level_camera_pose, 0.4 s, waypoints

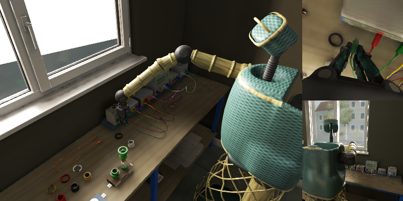R -187 1074 1190, 1 100 0, 61 0 79, 16. Camera 1162, 0 59 81, 100 -1 0
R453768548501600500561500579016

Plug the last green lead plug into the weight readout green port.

R452768549501600500561500579000
